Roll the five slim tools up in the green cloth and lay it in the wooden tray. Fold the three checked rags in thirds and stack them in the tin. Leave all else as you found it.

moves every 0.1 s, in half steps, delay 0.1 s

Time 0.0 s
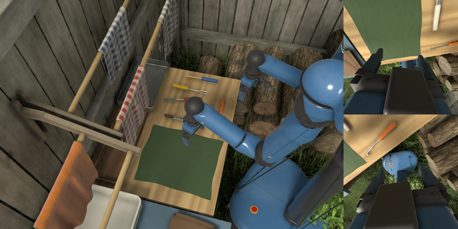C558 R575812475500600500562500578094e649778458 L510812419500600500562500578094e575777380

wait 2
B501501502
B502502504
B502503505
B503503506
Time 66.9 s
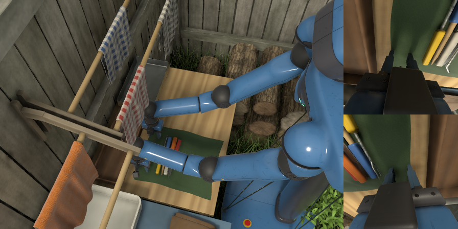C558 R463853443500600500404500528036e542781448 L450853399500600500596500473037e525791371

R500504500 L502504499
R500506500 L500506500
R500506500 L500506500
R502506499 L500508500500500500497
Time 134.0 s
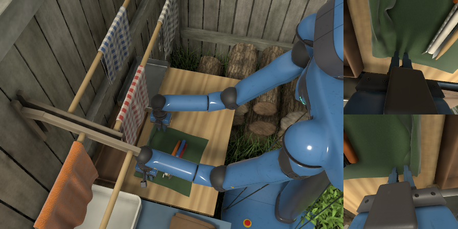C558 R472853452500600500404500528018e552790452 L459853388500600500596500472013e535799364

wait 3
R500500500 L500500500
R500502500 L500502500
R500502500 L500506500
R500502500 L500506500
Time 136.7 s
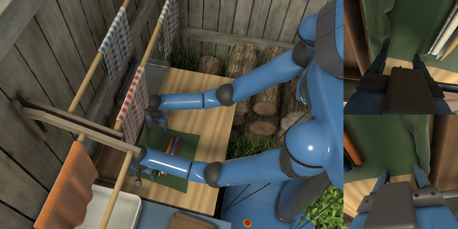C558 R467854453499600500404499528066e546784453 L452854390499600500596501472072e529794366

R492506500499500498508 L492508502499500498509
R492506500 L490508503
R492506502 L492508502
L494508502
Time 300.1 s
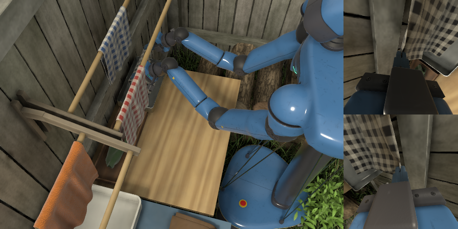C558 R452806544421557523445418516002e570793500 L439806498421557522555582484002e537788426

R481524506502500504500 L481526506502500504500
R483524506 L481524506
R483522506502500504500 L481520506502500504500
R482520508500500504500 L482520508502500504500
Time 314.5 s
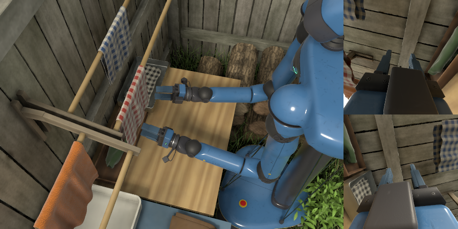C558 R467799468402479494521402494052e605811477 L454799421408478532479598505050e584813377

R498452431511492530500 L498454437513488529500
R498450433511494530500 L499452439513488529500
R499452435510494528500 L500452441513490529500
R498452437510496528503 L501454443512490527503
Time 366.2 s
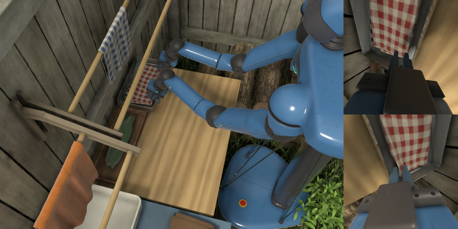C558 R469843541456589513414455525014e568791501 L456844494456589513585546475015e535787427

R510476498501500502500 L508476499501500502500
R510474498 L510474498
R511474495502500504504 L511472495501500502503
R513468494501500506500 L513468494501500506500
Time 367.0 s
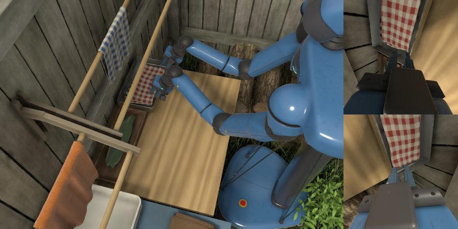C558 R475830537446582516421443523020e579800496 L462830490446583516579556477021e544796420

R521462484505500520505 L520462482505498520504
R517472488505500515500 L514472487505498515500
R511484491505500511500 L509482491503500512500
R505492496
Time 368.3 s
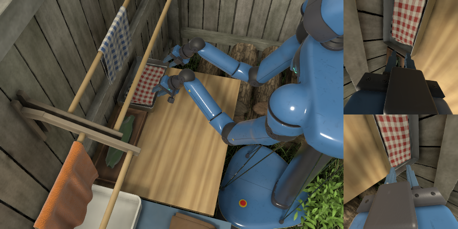C558 R479823533434573519430431521030e587805492 L465823487434572521569569480027e551802414

R493486479505502515500 L492484477510508513500
R491482475506502519503 L491482475514508516503
R488478473508500523500 L489478472515510519500
R487476471506500524500 L486476469514512522503
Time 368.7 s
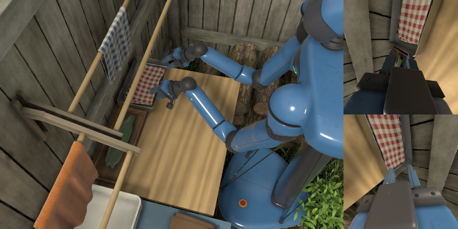C558 R477819528424561523441421517036e593807488 L463819481428561533559579483036e556807404

R486472469507500525500 L486474469515514524500
R485472467508498527505 L487472466516514526500
R485472467509496529500 L486470465517512528500
R484468465508496532503 L484468465515512528506
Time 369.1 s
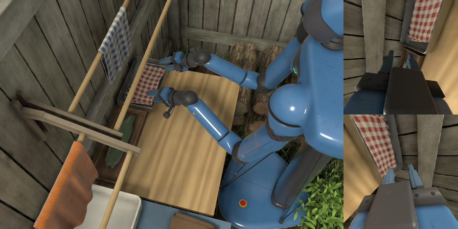C558 R474813522415546525456411513041e597809485 L461813475423545545544589487039e560810396

R485468467506496532500 L484468465513510529500
R485468467507494530503 L485468467511508530500
R486468469506492528500 L486468469511506528500
R484466470507492530503 L486466469511504528505
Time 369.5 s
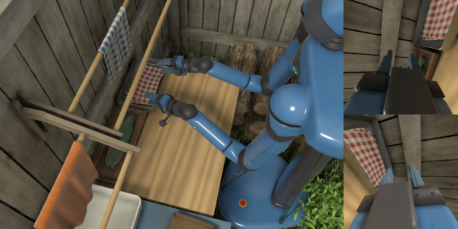C558 R470805514405521523480402506047e602811482 L457805466419520554520598494045e567812388

R485468472508494527500 L487466471508502527500
R487468475507494525500 L487468475507500525500
R486466478507494525500 L486466480507496525500
R484464479507496525500 L486464480507494525500
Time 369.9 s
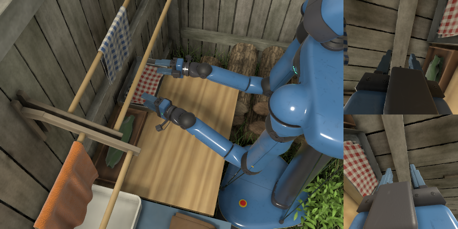C558 R467798508402500519500400500050e602811482 L454798461416500555500600500050e569812385

R484458479507496525500 L485458481510496526500
R481452478508496527503 L483454481510496526503
R479448479509496529500 L480448480509492529500
R479446477510496531500 L480446480509492529504
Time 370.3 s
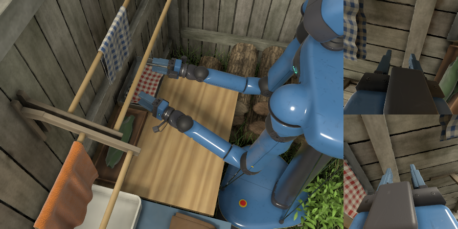C558 R463788503403479516520402494050e598810481 L450788456416479551479598506053e567812386

R479444479511498530500 L480442480511494530500
R478442479511498528500 L478440481511494530500
R478440479509498529500 L478440481511494530500
R478442479509498529503 L479440483512494527500
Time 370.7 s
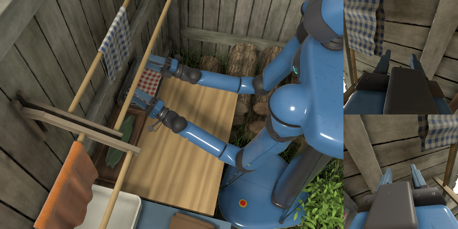C558 R458776499410457512542410488053e589807482 L446775452421457544457590512054e561811388

R478444481509500529500 L480442485512494527503
R479444483508500527500 L480444485512494526500
R479446483507500525500 L480446485511494524500
R480450485507500525500 L483448488511494524500
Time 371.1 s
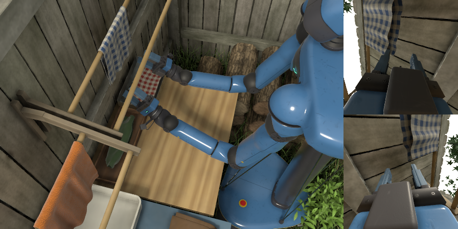C558 R454765495420441509558420483056e581803482 L442764450429441537442580517057e555809391

R483454488505500522500 L484452490510496522500
R486460489506500517503 L485458491508498518500
R489466490505500515500 L488466492508498514503
R490472492504500514504 L492472493507498510500
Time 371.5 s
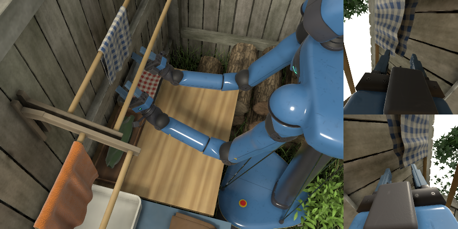C558 R450755492431427506570432480056e570796482 L438754447439427530430568521057e545806395

R493480494502500510500 L496480495504498509500
R497486497 L497488497
R499494498501500502500 L497494499501500502500
L500496500
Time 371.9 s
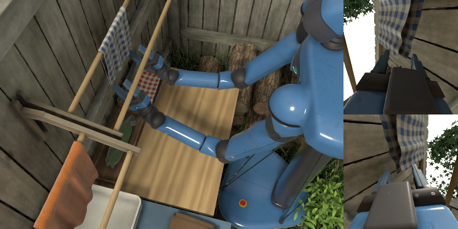C558 R448752492435424505574436479060e566794482 L437751446442424528427564522060e543804396

hold
R500498500
hold
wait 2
R502490499 L502490499
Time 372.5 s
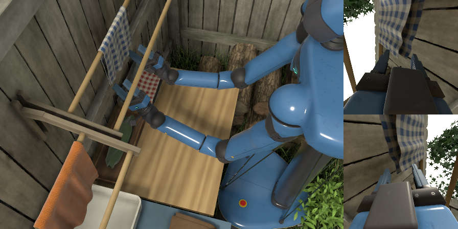C558 R448751491435424505574436479060e566794482 L437751446442424528427564522060e543804396

R502478499 L502480499
R502474499 L502474499
R503474501 L502474499
R503474501 L502476499
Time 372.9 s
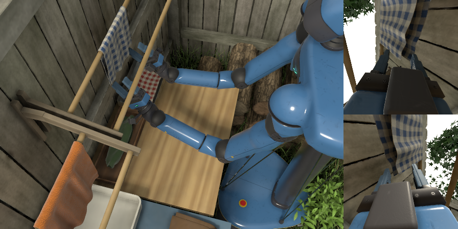C558 R449746491435424505574436479060e566794482 L437746446442424528427564522060e542804396

R502476499 L500478500
R500482500 L500478500
R498486501 L498482501
R498488501 L498484501
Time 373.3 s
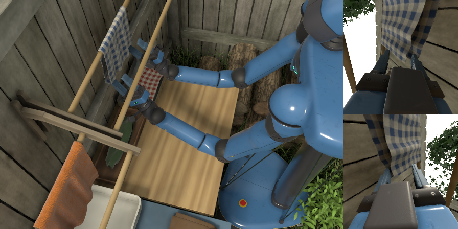C558 R449742492435424505574436479060e566794482 L437742446442424528427564522060e542804396

R498488501 L498484501
R496488502 L497482499
R498490501500500500476 L497484499500500500476
L500492500
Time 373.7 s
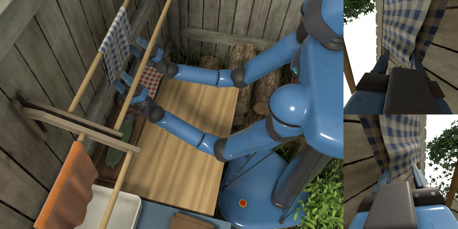C558 R448740492435424505574436479060e565793482 L436738446442424528427564522060e540803397

R502500499500500500460 L504500500500500500460
R504502498500500500460 L504502500500500500460
R504502498500500500460 L504502498500500500460
R504502498500500500464 L504502498
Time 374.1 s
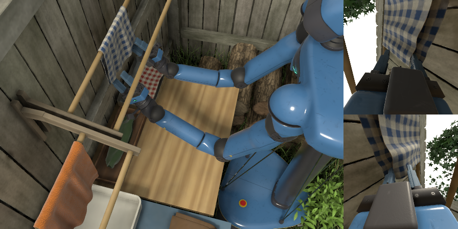C558 R448740492435424505573436479022e566793482 L437738446441424528427564522045e541803397

R504502498 L504502498500500500460
L502500499501500502470
hold
L500500500500500500500
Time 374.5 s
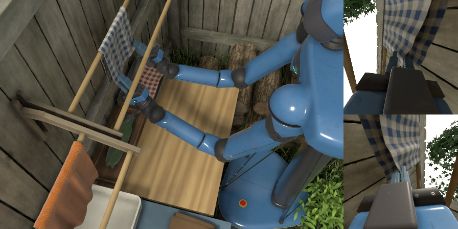C558 R449741491435424505574436479002e566794482 L437739446442424528426564522020e541803397

hold
hold
L502498499
hold
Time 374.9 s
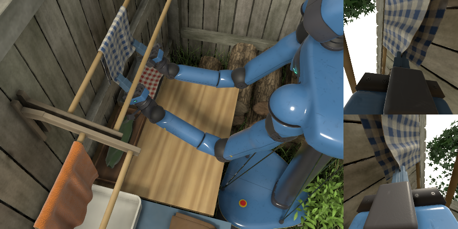C558 R449741491435424505574436479002e566794482 L437739446442424528426564522002e541804397

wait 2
R505502498 L504502500499500498500
R512506497499500498500 L510506498
R520510495499500494500 L519510494498500496500
R528512494499500492500 L527514492497500493500
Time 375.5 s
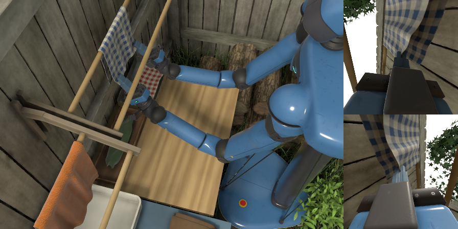C558 R450742491434425505573435479002e568795482 L438740446441425528427565521002e542804396

R535516491499498492500 L534518489496502491500
R541518488498498490500 L538522487496502491500
R543520489499498487500 L543524487495502489500
R545522488499498487500 L544524487495502489500
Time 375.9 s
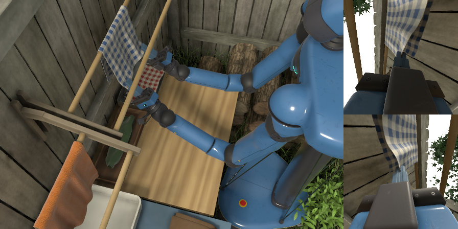C558 R459746489427431505567428481002e580803480 L447745443435431532433572520002e554809391

R548522489500498489500 L544524487495502489500
R547520488500498489500 L544524487496502491500
R545518488498498490500 L543522487496502491500
R543518487499498492500 L541518488496502491500
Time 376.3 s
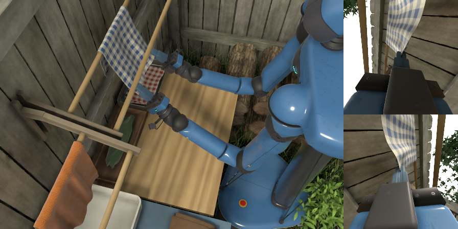C558 R470751486422438505561422482002e593808479 L457750440431437535439577518002e566812385

R541516488499498492500 L541516488497502493500
R541514488499498494500 L541516488496502495500
R544514487501498493500 L543516487496502495500
R546514486501498493500 L544516487497502493500
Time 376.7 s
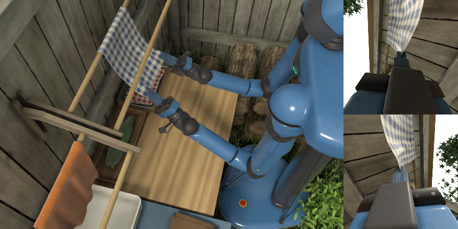C558 R478754484419442504557420483002e601810479 L465753438428441538443580517002e573813382

R548512485499498494500 L549514487497502493500
R548512485499496494500 L549514487498502495500
R548512485499496494500 L546514486498502495500
R547512488499498494500 L544514487496502495500
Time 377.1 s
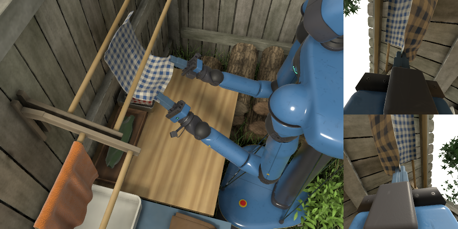C558 R488757481416446502553417485002e612813478 L475757435426446540447583516002e584813376

R543512487499498494500 L543512487496502495500
R540510486500498496500 L539510489498502495500
R534508489500498496500 L533508491498502496500
R527506492500498496500 L527508492499502498500
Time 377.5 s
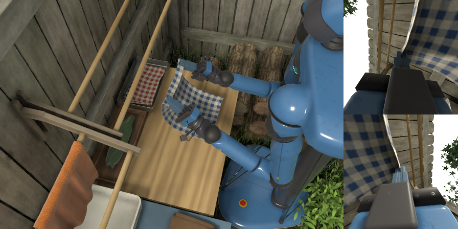C558 R498760478413450501549414486002e626813478 L485760432425450543451586514002e596811369

R519506494 L520506495499502498500
R512504497 L512504497
hold
hold
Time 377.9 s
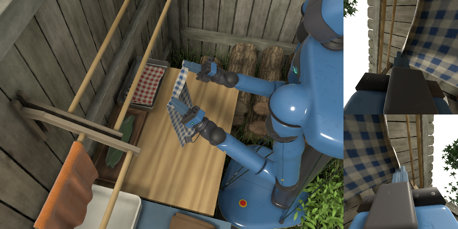C558 R501761477413451500548414486002e629813478 L488761431425451544452586514002e599810367

L500500500
hold
hold
hold
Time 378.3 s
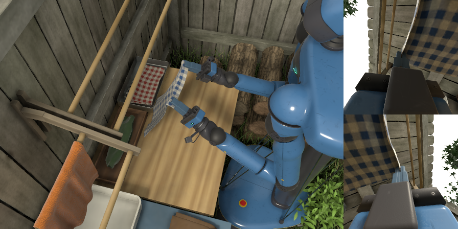C558 R501761477413451500548414486002e629813478 L488761431425450544451586514002e599810367

hold
hold
hold
hold
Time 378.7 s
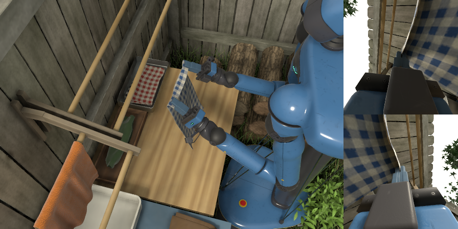C558 R501761477413451500548414486002e629813478 L488761431425450544451586514002e599810367

hold
hold
hold
hold
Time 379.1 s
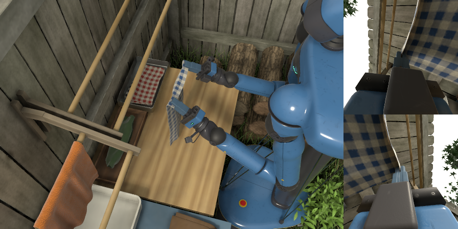C558 R501761477413451500548414486002e629813478 L488761431425450544451586514002e599810367

hold
hold
hold
hold
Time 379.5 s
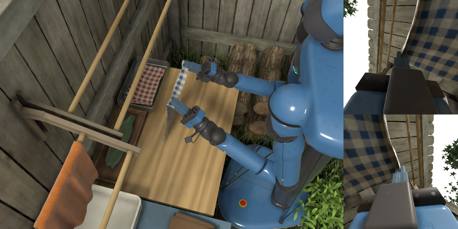C558 R501761477413451500548414486002e629813478 L488761431425450544451586514002e599810367

hold
hold
hold
hold
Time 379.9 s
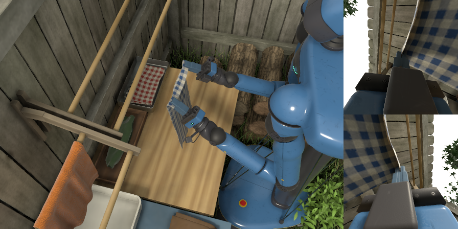C558 R501761477413451500548414486002e629813478 L488761431425450544451586514002e599810367

hold
hold
hold
hold
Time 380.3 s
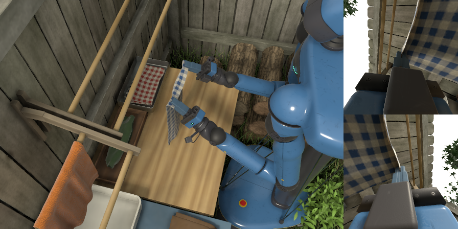C558 R501761477413451500548414486002e629813478 L488761431425450544451586514002e599810367

hold
hold
hold
hold
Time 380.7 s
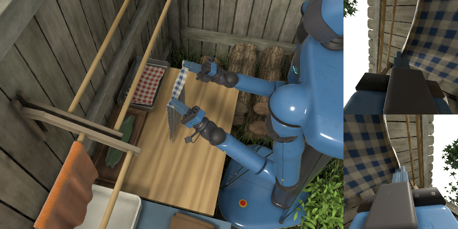C558 R501761477413451500548414486002e629813478 L488761431425450544451586514002e599810367

hold
hold
hold
hold
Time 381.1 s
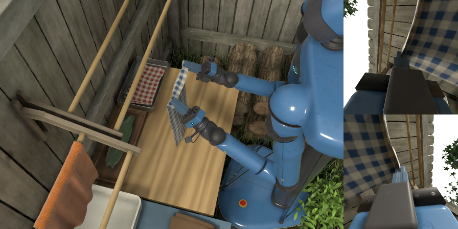C558 R501761477413451500548414486002e629813478 L488761431425450544451586514002e599810367

hold
hold
hold
hold
